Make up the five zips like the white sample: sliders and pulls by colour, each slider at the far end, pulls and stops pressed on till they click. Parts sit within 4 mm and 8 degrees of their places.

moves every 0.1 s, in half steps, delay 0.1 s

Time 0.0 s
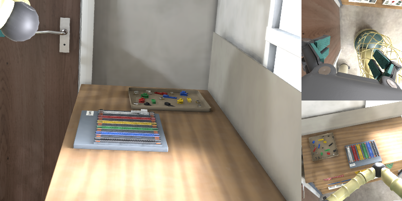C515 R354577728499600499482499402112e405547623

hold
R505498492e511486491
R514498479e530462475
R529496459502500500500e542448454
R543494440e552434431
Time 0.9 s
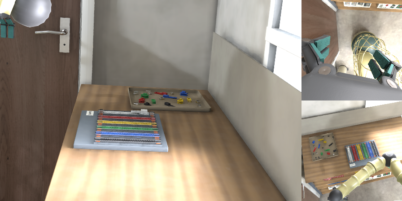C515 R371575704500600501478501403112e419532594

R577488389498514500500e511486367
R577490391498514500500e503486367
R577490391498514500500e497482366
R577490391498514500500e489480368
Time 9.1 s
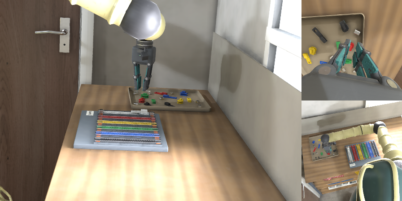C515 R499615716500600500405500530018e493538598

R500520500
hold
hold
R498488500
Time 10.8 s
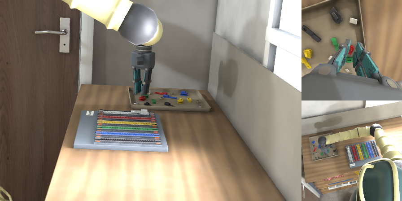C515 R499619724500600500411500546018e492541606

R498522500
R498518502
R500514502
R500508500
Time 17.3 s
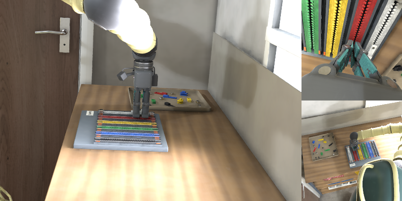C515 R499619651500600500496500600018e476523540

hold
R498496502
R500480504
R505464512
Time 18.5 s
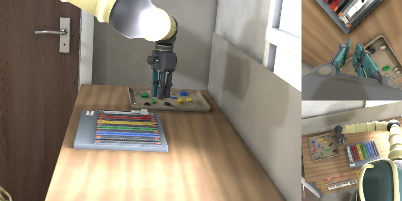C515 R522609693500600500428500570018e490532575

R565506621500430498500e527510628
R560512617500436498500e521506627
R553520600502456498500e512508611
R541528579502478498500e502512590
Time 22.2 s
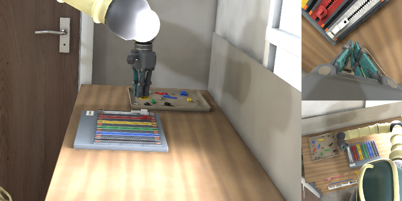C515 R491609674501600500449500586006e484531559

R401502404500546502500e460472407
R401502404500546502500e456470407
R403502402500546502500
R403504404500542502500
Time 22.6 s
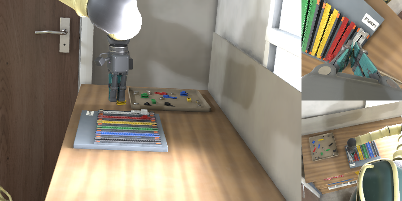C515 R470609653501600501481500598006e475524539

R408508408500538502500
R419514421498524502500e462462437
R434520435498510502500e468474455
R456524458
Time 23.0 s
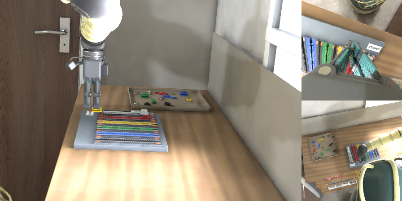C515 R455612638501600500495500600006e467515526

R478524478
R491516493
hold
hold
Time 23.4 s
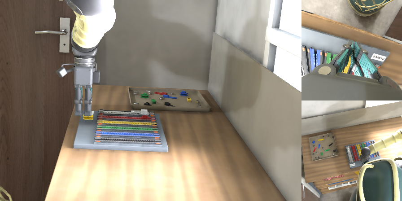C515 R453616635500600500496500600006e466515524

hold
R500508500
R500516500
R500518500
R500514500
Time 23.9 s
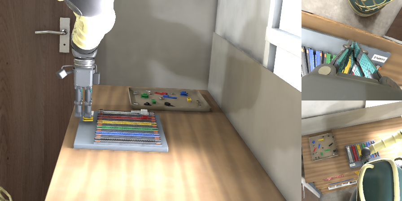C515 R453618635500600500496500600006e466516525

R500508500
R502504500
R512504501
R528504502
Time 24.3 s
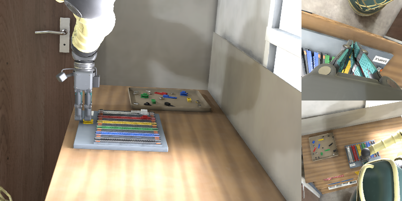C515 R453619635500600500495500600006e466516525

R550504502
R566504502
R575504504e504498502
R579502503e504500504
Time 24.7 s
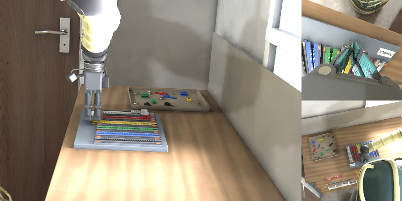C515 R466619636500600500496500600006e467515525

R581502503e506498505
R581502503e507500507
R579500503
R579500503
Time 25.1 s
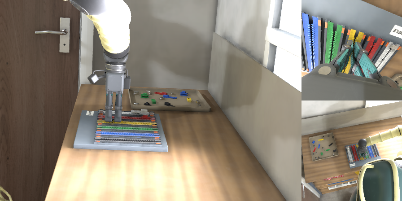C515 R481619636500600500496500600006e469515527

R575500504
R566498502
R552498502
R534498501
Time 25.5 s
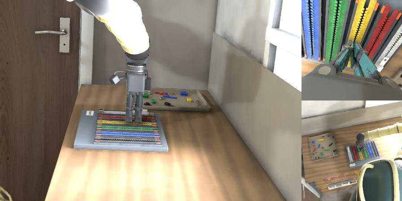C515 R496619637500600500496500600006e471515529

R516498501
hold
hold
hold
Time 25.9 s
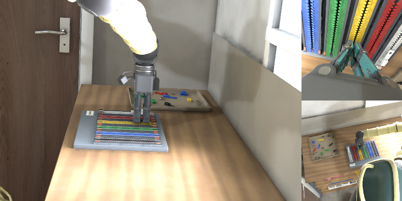C515 R500619637500600500496500600006e471515530

R500498500500500500514
R500498500500500500512
hold
R498500500
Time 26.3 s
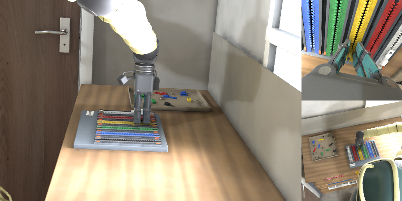C515 R500619637500600500496500600018e471515530

R498490502
R498472504
R500462522
R498462550e517520529
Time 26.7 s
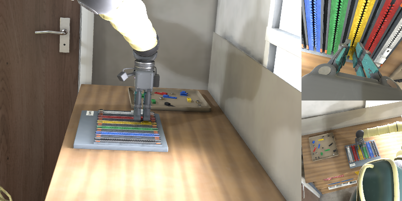C515 R500614639500600500496500600018e472514530

R499468584498502500500e529544552
R499480608498504500500e539558577
R501488624500506500500e542564595
R499494631500506500500e541566605
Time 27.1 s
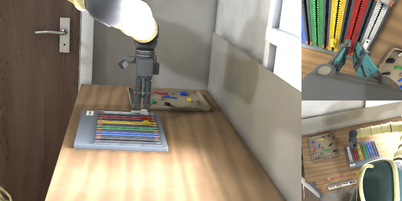C515 R500609664500600500499500600018e479525545

R497496631500506500500e537562609
R499498631e534554616
R499500631500504498500e530546618
R499500631500506498500e524544620
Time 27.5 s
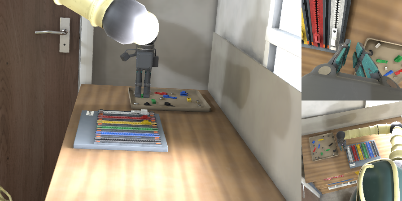C515 R499609692500600499502501600018e486537570

R499500631500506500500e521538623
R499498631502506500500e515530623
R497502629502506498500e508526622
R499508625e502524622
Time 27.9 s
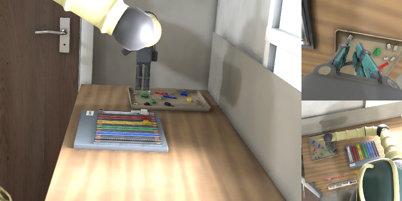C515 R499610720499600499507501600018e490544597

R498518613500502498500e497522611
R500526592e492520591
R499532562
R499532532
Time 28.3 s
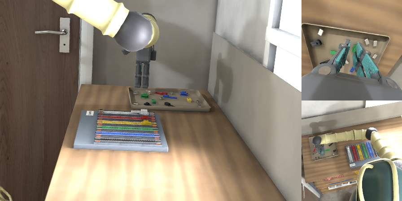C515 R499615737500600499507501600018e488548618

R499524512
hold
hold
hold
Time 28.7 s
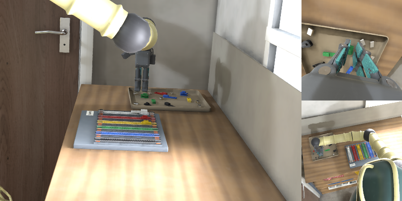C515 R499618738500600499507501600018e488549620

hold
hold
R502500498
hold
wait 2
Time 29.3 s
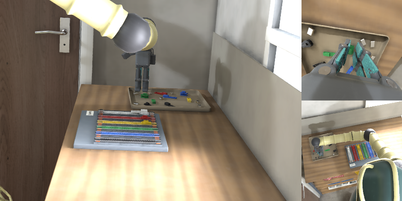C515 R499618738500600500507500600018e488549619

R500508500
R500516500
R500518500
R500516500
R498512500
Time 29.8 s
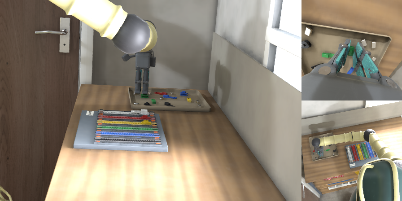C515 R500621738500600500507500600018e487550619

R498508500
hold
R498504500500500500491
R500504500500500502491
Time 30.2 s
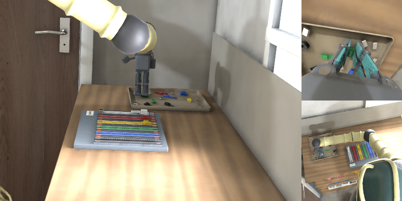C515 R500622738501600500507500600018e487550619

R500504500500500502491
R498504502500500500490
R498504500
hold
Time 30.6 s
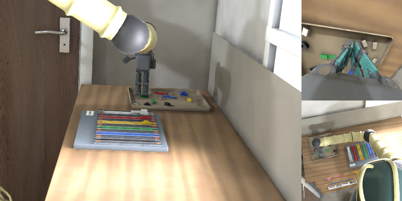C515 R500622738500600500508500600006e487551620

hold
hold
R498484500
R497462494
R492448475500492500500e511482469
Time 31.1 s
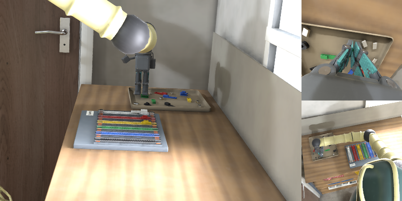C515 R499618738500600500507500600006e488549619

R484450449500480500500e511480445
R473460424500452500500e513472421
R468474406498424502500e514464406
R465486399498410502500e512462401
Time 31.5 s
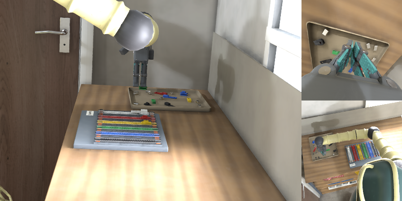C515 R495610725501600501482500598006e491543603

R467492398498404500500e506460401
R465498397498402500500e502458403
R465500397498402502500e498456406
R465500399498404502500e492460406
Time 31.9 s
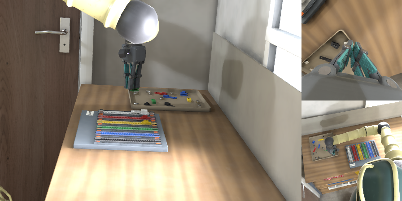C515 R487609700501600500417501556006e491534582

R465500399498404502500e488456409
R465502397498402500500e484454409
R465500399498402500500e480454409
R463500399498402500500e476452412
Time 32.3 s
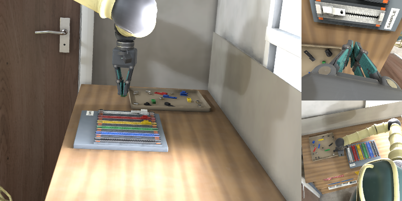C515 R480609678501600500401501487006e488525562

R465500399498404500500e472450412
R465500399498404500500e466452411
R465500399498404500500
R465500399498404500500
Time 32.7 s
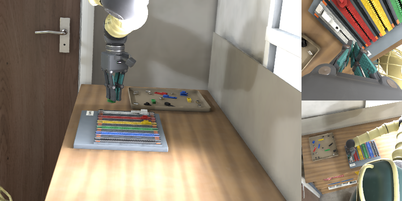C515 R473609659501600500428501431006e481514542

R465500399498404500500
R465502397498410502500
R463506397498422502500
R468514406498452500500
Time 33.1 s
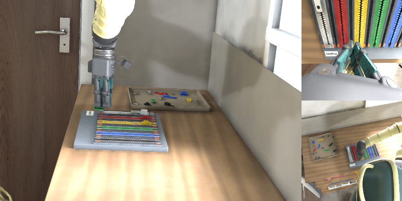C515 R465610634500600500495500400006e470502525

R473520422500480500500
R482522449500494500500
R490522473
R497514492
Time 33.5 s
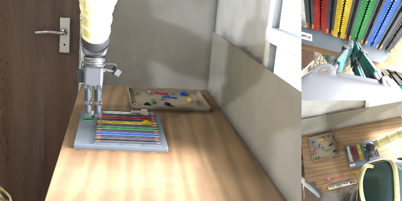C515 R461614622500600501504501400006e463497517

hold
R498500500
hold
hold
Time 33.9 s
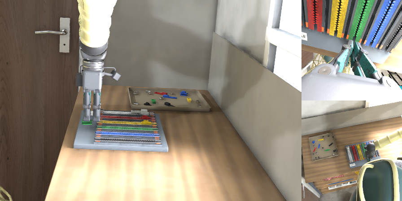C515 R461615621500600500504500400006e463498517

hold
R500500504
hold
R500498502
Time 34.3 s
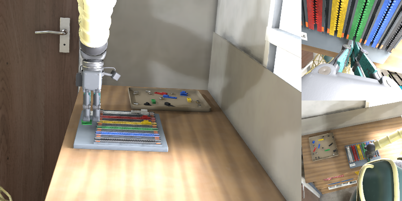C515 R461615622500600500504500400006e463498518

hold
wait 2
R498508500
R498518500
R500520500
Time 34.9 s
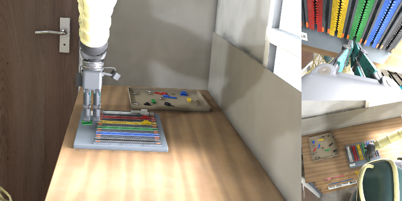C515 R461617622500600500504500400006e464499518

R500514500
R500508500
R502504500
R512504501
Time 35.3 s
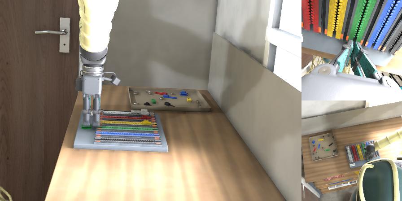C515 R461619621500600500504500400006e464499519

R528504502
R550502502e500504502
R568502502e503506506
R572502502e505506508
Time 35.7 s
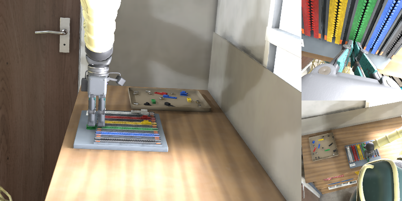C515 R468619622499600500504500400006e465500519

R579502503e509502509
R579502503
R581500503
R579500503
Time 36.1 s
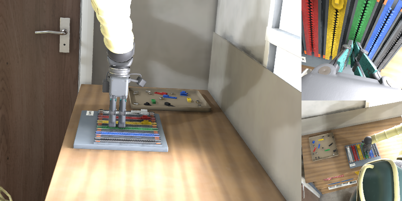C515 R487619623500600500504500400006e467500521

R579500503
R574498502
R566498502
R552498502
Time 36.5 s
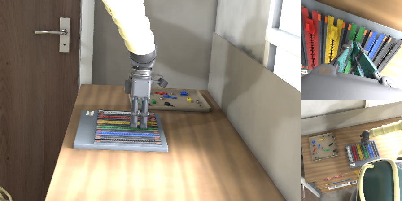C515 R501619623500600501504501400006e470501525

R534498501
R518498500
hold
hold
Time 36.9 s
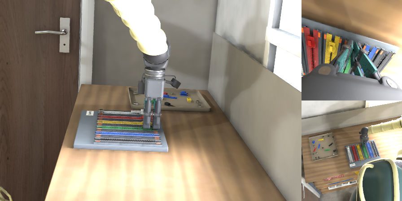C515 R508619623500600501504501400006e471501526

R498498500
R498498500498500500514
R498498500498500500512
hold
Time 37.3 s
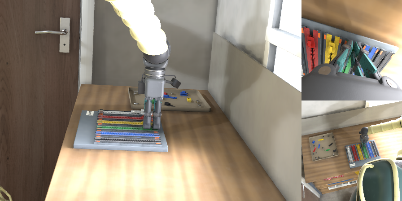C515 R507619623500600500504500400018e471501526

hold
R500496502
R500480504
R503464512
R509460535e509506511
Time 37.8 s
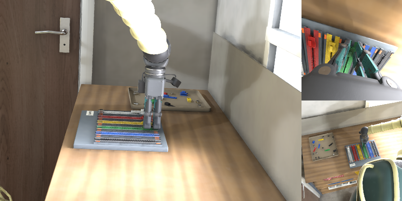C515 R508616624500600500504500400018e471500526

R517464563500502500500
R526476594500508500500
R536484617500514500500
R539490629500518500500e561544599
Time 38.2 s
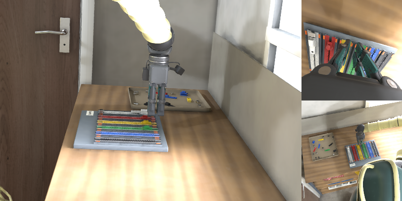C515 R512610639500600500500500400018e480505538

R539494631500518500500
R537498631500518500500
R539498633500520498500
R537500633500520498500e542536619
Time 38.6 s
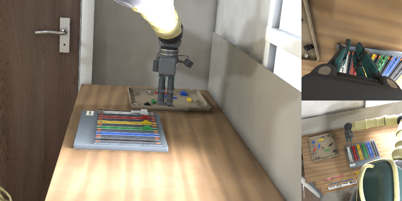C515 R521609667499600500486500401018e491513562

R537498633500518498500e534536620
R537500629500518500500e529530622
R539498631502520498500e525520624
R539500631502520498500e519520629
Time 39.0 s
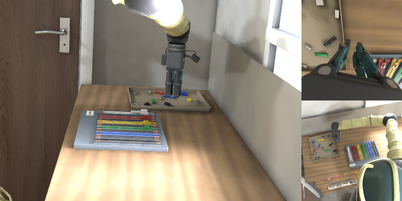C515 R530609696499600499472499404018e498520589

R539500631500520498500e511518634
R539500631500518498500e504516636
R539502631502518498500e496514639
R539506629502518498500e488512644
